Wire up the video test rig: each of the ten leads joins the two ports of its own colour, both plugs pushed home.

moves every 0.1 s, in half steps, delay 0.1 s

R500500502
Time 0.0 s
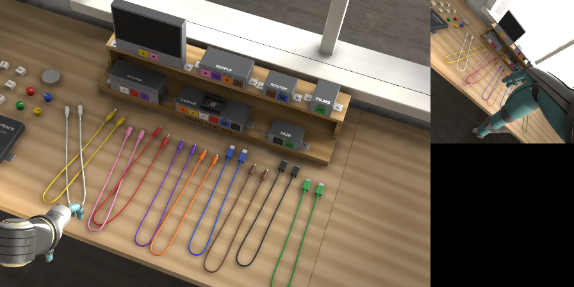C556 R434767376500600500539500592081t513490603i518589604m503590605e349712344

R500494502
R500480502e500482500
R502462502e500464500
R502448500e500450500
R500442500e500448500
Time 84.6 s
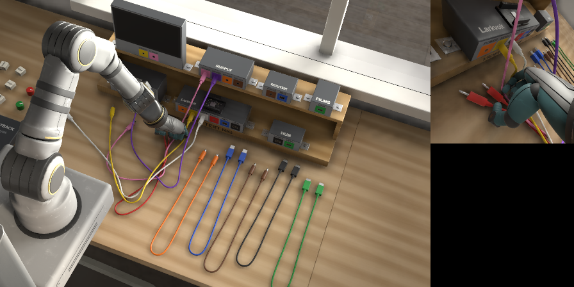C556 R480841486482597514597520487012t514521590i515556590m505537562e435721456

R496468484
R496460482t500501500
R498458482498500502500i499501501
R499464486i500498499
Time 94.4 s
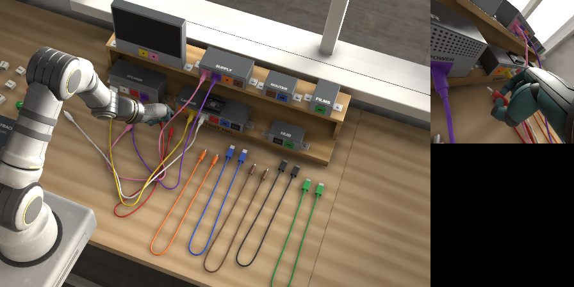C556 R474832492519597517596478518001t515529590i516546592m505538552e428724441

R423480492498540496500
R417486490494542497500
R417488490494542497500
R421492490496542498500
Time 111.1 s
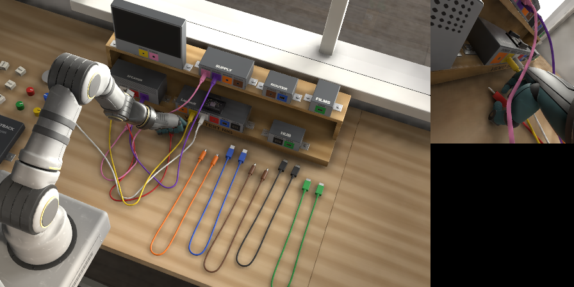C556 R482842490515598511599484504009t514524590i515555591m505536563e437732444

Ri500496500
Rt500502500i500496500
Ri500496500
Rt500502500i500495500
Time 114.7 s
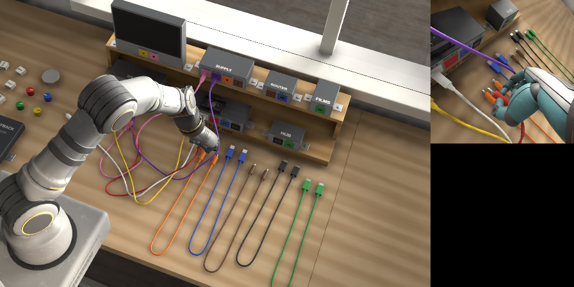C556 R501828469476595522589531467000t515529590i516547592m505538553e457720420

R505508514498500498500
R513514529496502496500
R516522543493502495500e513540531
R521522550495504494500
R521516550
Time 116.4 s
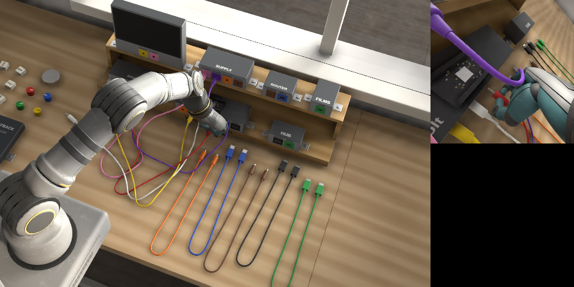C556 R508833485479596518589526464000t515529590i516547592m505538553e460734430

R503500512
R503498512
hold
hold
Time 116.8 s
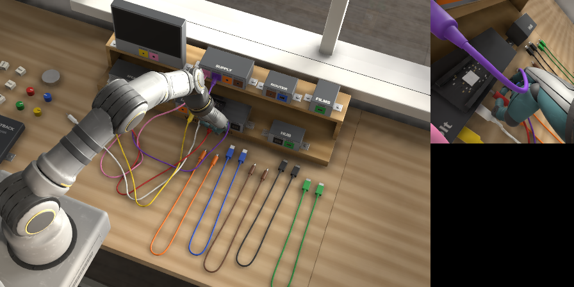C556 R508833487479596518589526463000t514530590i516547592m505538553e460736431

hold
R501500510
R501498514
hold
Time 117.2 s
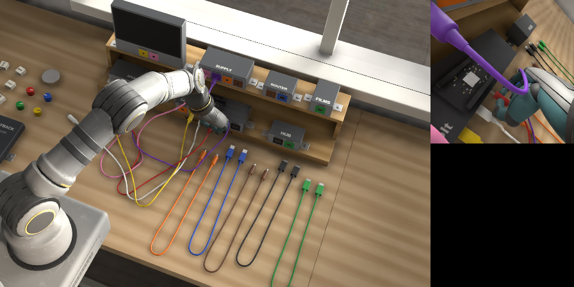C556 R508833487479596518589526463000t513530590i516547592m505538553e460736431

hold
hold
R498500502
R495500494
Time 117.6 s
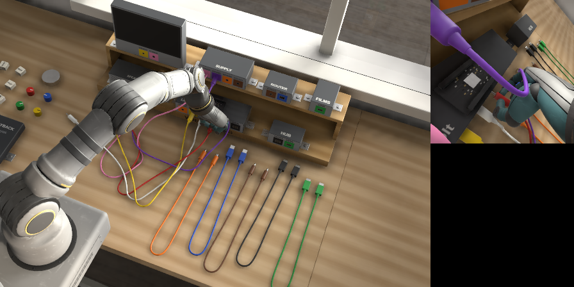C556 R508833487479596518589526463000t512530590i516547592m505538553e460737431

R495500486
R494500482
R496498484
hold
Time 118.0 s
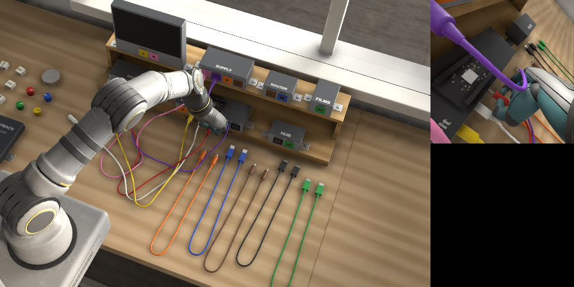C556 R507833485479596518589526464000t513530590i516547592m505538553e460734430

hold
hold
R504500504
R507500509
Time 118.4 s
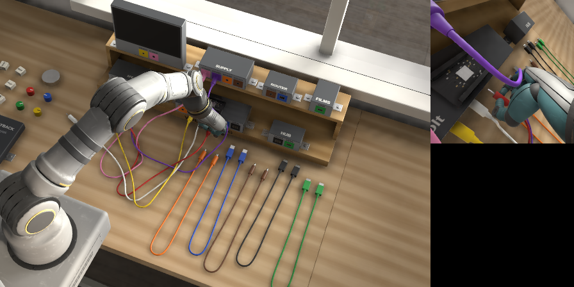C556 R507833485479596518589526464000t513530590i516547592m505538553e460734430

R507500511
R505500512
R503500512
R503498512
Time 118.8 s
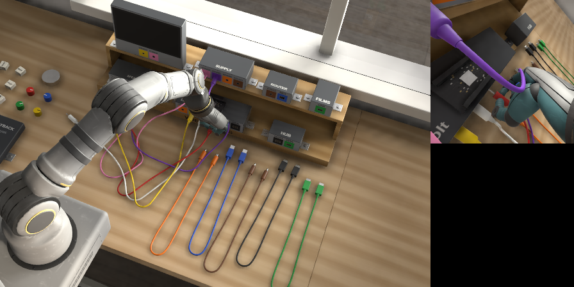C556 R508833487479596518589526464000t513530590i516547592m506538553e460736431

hold
hold
hold
R501498510
R501498514
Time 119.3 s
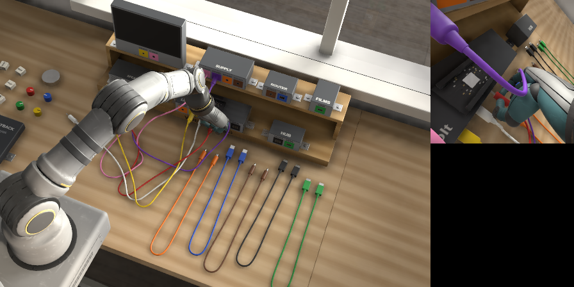C556 R508833487479596518589526464000t513530590i516547592m505538553e460736431

hold
hold
hold
R498500502
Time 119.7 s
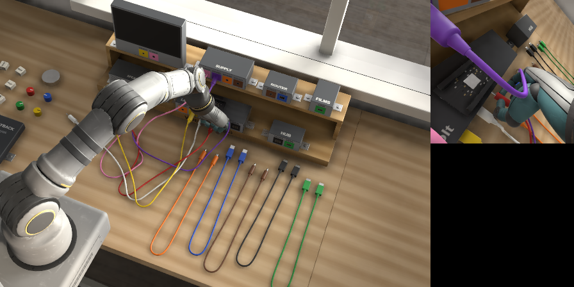C556 R509833487479596518589526463000t512530590i516547593m506538553e460737431

R495500492
R494500484
R494500479
R496498482t504520487i504480485
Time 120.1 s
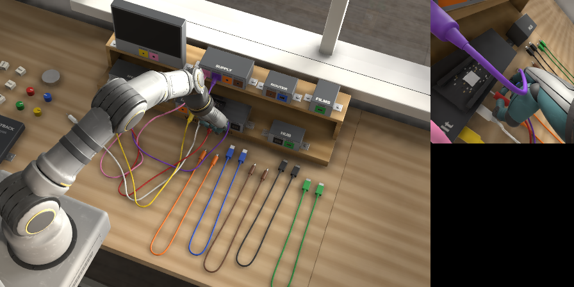C556 R508833487479596518589526464000t513530590i516547592m505538553e460735431

hold
hold
hold
hold
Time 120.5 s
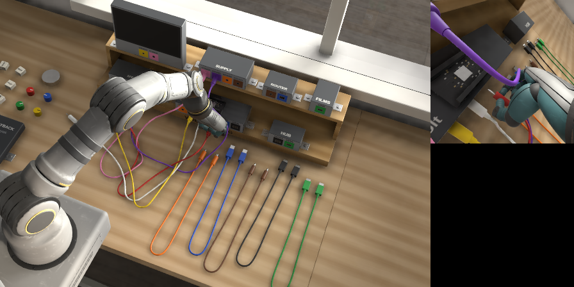C556 R507833484479596518589526464000t513530590i516547592m505538553e459733430

hold
hold
R498498500
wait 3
R505500506
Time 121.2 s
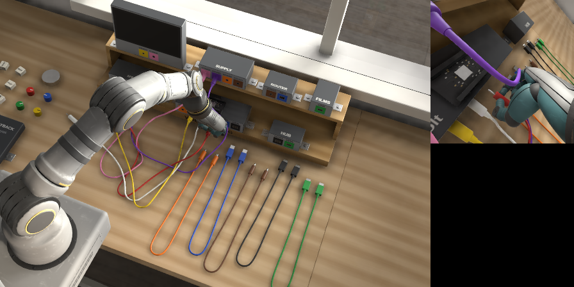C556 R507833484479596518589526464000t513530590i516547592m505538553e459733430

R507500511
R508500515
R505498514
R503500512
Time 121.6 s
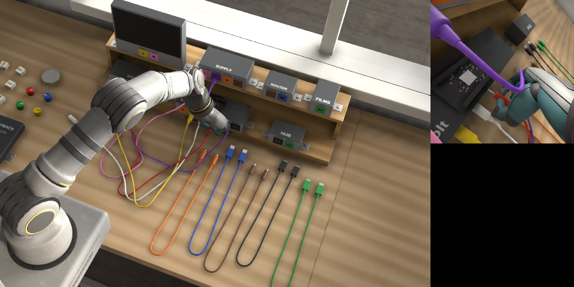C556 R508833487479596518589526464000t513530590i516547593m505538553e460735431

R503498512
hold
hold
hold
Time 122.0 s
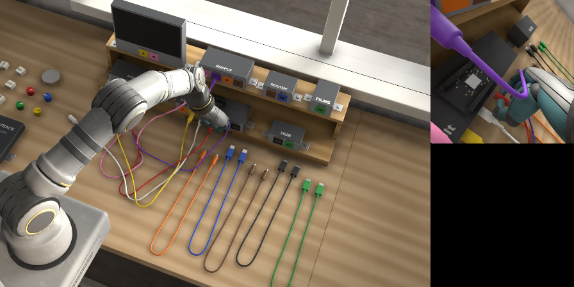C556 R508833488479596518589526464000t513530590i516547593m505538553e460736431

R502500502
hold
hold
R499498510t505523485i505478482
R498496516t506525482i506476479
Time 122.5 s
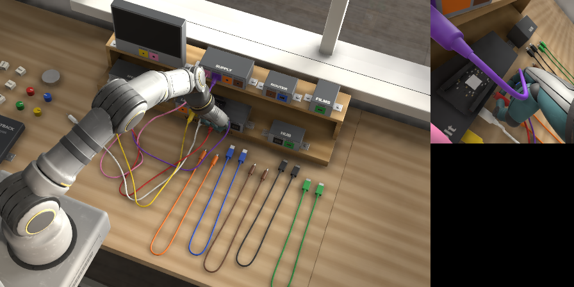C556 R509832488479596518589526464000t512530590i516547593m505538553e460737432

R496496524
R495496527t506525481i506475478
R495496531
R493496535
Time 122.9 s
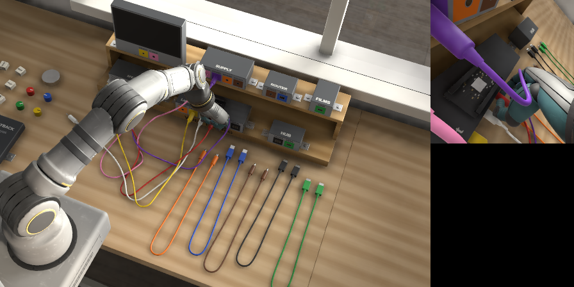C556 R509832490479596518589526463000t512531590i515548593m505538553e459739433

R493496531
hold
Rt508525481i507473477
hold
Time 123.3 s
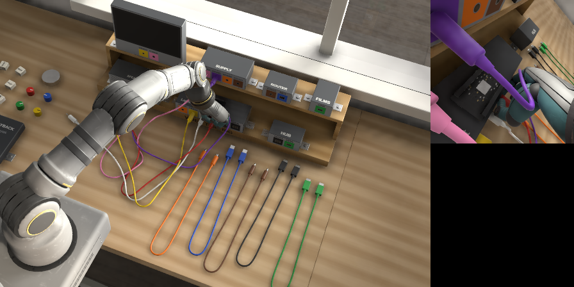C556 R509832491479596518589526462000t511532590i515549593m505538553e459740434

hold
R496496517t509527475i508470471e506504497
R497498508500498500500t510528475i509469470e504500496
R498498502t510528474i509469469e504496496
R500498498500500500500t509527475i508470472
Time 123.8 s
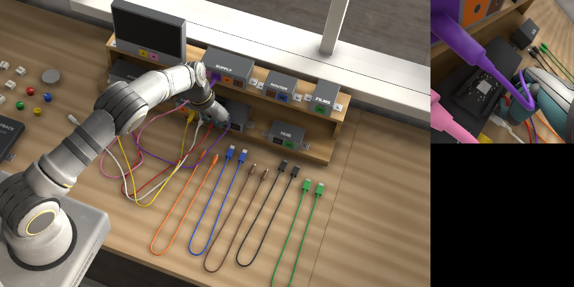C556 R509832491479596518589526462000t511533591i515550593m505538553e460740433

R500498498t507521484i506475480m500500502
Rt504506495i502491493m500499506
Rt503491499i500505498
Rt502489500i499507499m500500505
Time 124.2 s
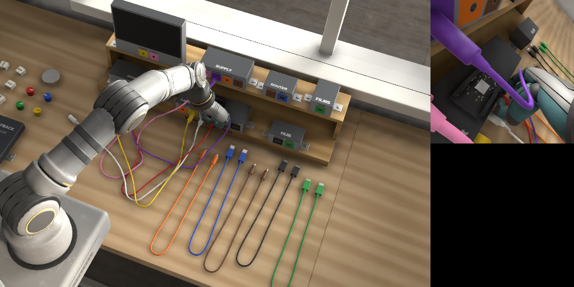C556 R509832491479596519589527462000t512532590i515550593m506537556e460739433

Rt502489500i499508499m500500505
R500500500498500500500t501491501i499506500
Ri499504499
R500498498t500498500i499501500
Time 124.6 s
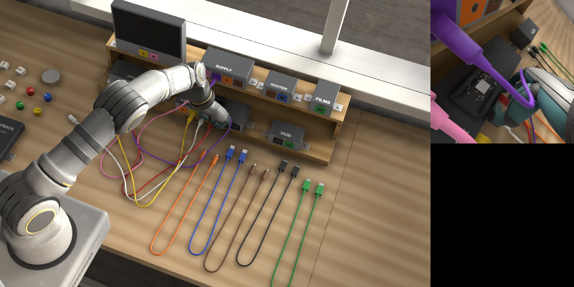C556 R509832491479596518589526462015t515519590i514558591m506537562e460739433

R497486490t500508498i501492498m500500499
R492474479t501518494i503484494m500500497
R486464463t503525488i505478487
R481458452t502519491i503484491m500500497
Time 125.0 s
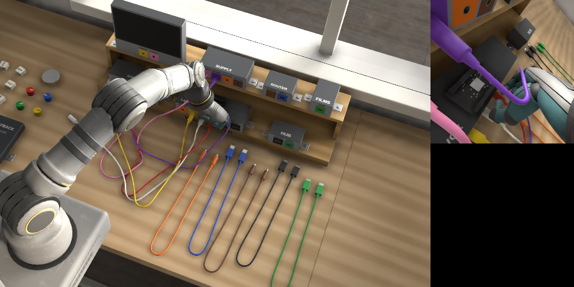C556 R507829488479596518589526462000t516534586i517544586m506537560e459734430

R478458442t501508498i501494499m500500497
R478462440t499488505i498512506m500500502
R481470448m500500504
R484478461
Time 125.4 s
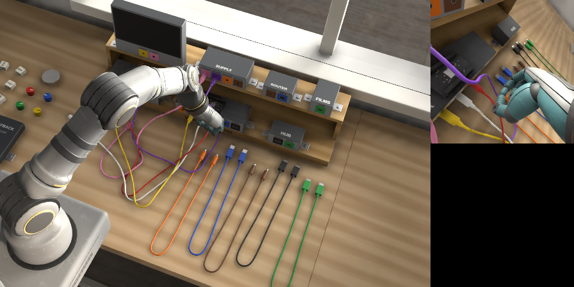C556 R504822479480596518589526462000t515531588i516548589m506536559e457724425

R492486477
hold
hold
hold
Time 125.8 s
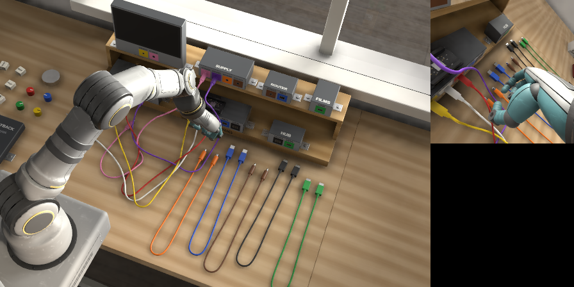C556 R503820475479596518589526462011t515522591i515556591m506537562e455719422

hold
Rt500498504i499503505
Rt500489511i498513512
Rt499477514i498525513
Rt500472509i499525507
Rt498477502i500519500
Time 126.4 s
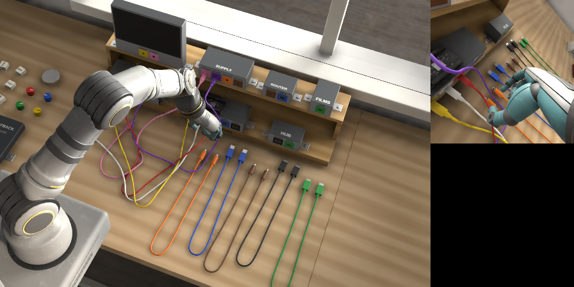C556 R502820475479596518589526462036t514507604i512576605m506537562e455719422

hold
hold
hold
R497500486497506492500t500506501i500494501
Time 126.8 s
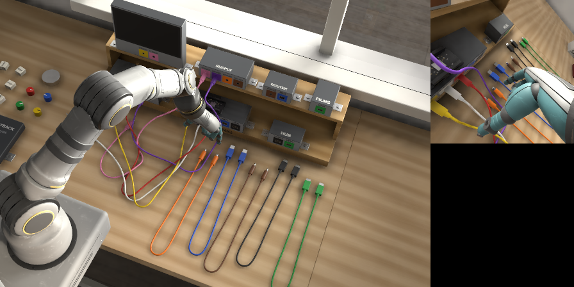C556 R502820475479596518589526462060t513490603i512588604m506537562e455719422

R493498469492512485500t500513502i500487502
R489486447489518475500t500516501i500483501e464472500
R487476433487522471500t500513500i500486500
R487488435487520471500t500510500i500488500
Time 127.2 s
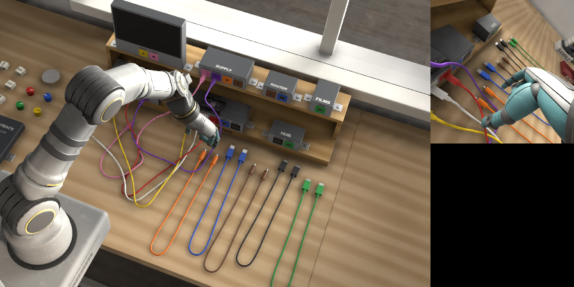C556 R501818466493599514587513453037t513505605i512572605m506537562e449715422

R490512445490516477500t500511500i500487500
R495536466492510485500t500513500i500488500
R498544482i500488500
R499532494t500510500i500495500
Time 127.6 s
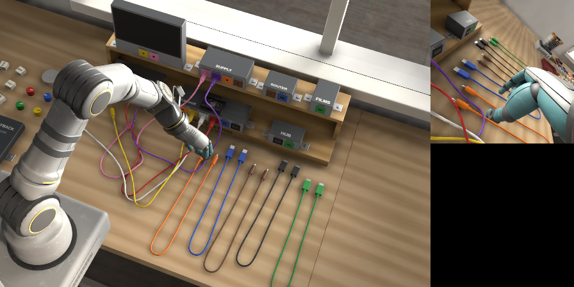C556 R500822459505599509584501446017t513518605i512558605m506537562e446716425

R500516498t500503500i500496500
Rt500504500
Rt500504499i501495499
Rt501517495i503483495m500500498
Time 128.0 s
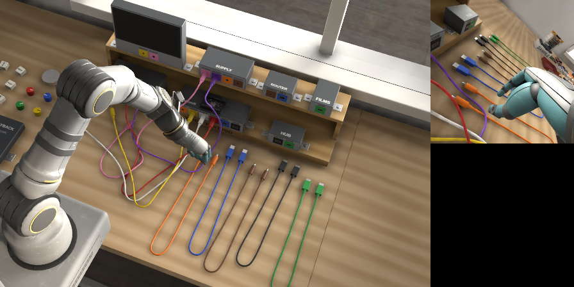C556 R500825459505599509584500446011t513522605i513554605m506537562e447717426

Rt500502499i500498499m499500500
Rt501512497i501490497m500500499
R500502502t499494502i498509503m500500501
R505512506
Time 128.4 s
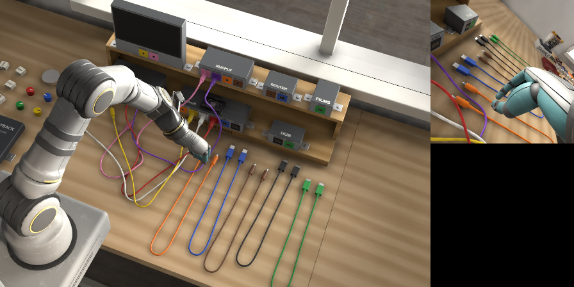C556 R500825459505599509584500446000t513532602i514545603m505537562e447717426

R507526511500498500500
R510538515500496500500t500496501
R510544517500494500500
R505544512
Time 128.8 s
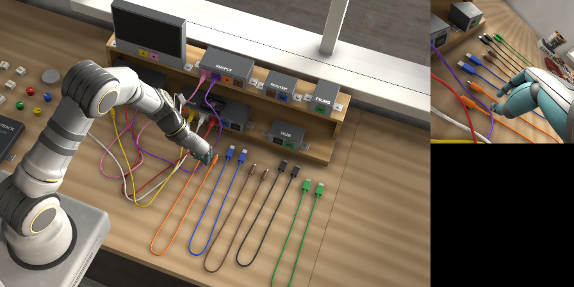C556 R502831461505599509585500447007t513526604i513553606m505537562e449721430

R503540506
R502532500
R502524500
R500514500
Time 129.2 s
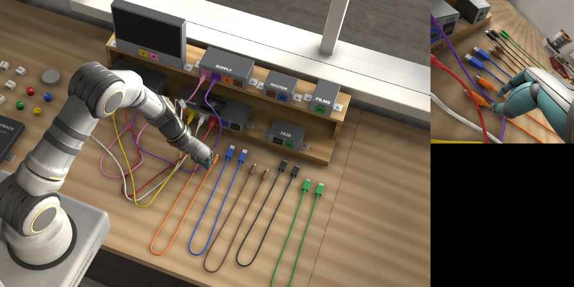C556 R502837462505599509585500448007t513525605i513553606m505537562e450726433

hold
hold
R500500500
Rt500505500i501494500
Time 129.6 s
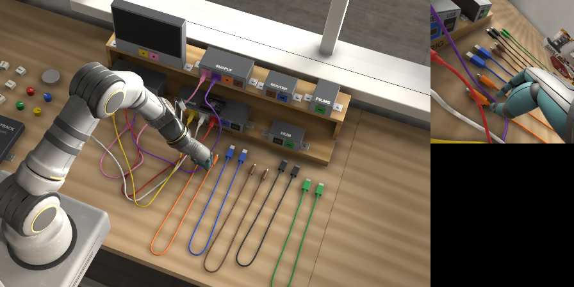C556 R502838462505599509585500448007t513525605i513553606m505537562e450726433

hold
Rt500505500i501494500
Rt500505500i501494500
Rt500505500i501494499
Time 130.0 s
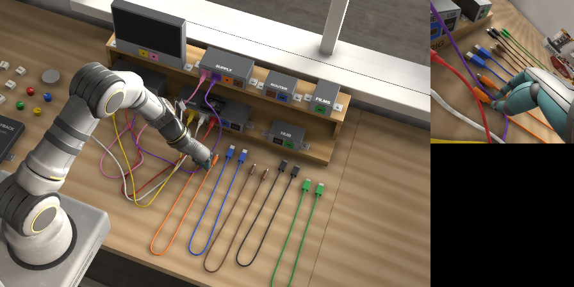C556 R502838462505599509585500448000t513530605i514547606m505537562e450726433

Rt500505500i501494499
Rt500505500i501494499
Rt500506500
Rt499507499
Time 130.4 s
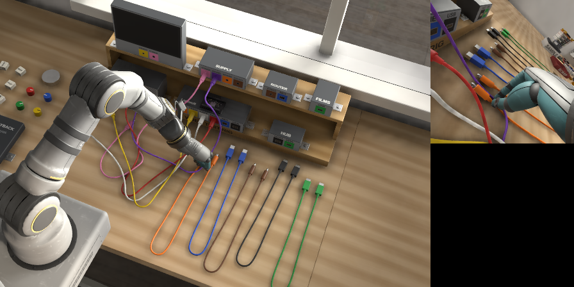C556 R502838462505599509585500448000t513533605i515543605m505537562e450726433

Rt500507499i500498500
Rt500508497i500494498m500500499
Rt501512496i501488496m500500497
Rt501513496
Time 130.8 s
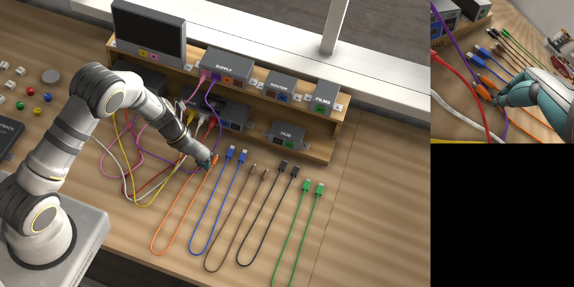C556 R502838462505599509585500448000t512535605i514543605m505537561e450726433

Ri502489496m500500497
R500496500t502513496m500500497
R500482498
R495470494m500500497
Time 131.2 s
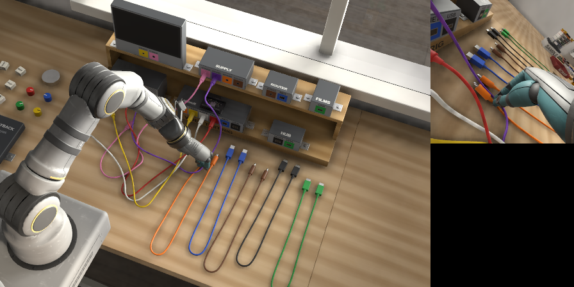C556 R502837462505599509585500448000t511536606i514542605m505537558e450726433

R487466487
R478476482m500500497
R465492473e487476489
R459504468t502501499i500499500e487482493
